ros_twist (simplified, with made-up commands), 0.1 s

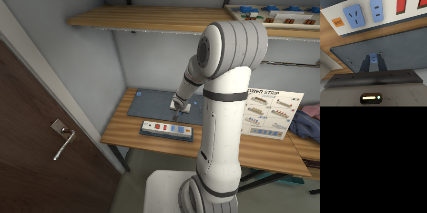R 521 44 99, 34 -10 -94, 27 96 -1, 22. Base. Camera 3 153 726, 67 2 -74, 4 -100 0

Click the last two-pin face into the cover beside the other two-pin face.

twist: {linear: {x: -0.170, y: 0.167, z: 0.002}, angular: {x: 0.02, y: 0.03, z: 0.25}}
gripper: {position: 0.000}
cmd_vel: {linear: {x: 0.000, y: 0.000}, angular: {z: 0.00}}
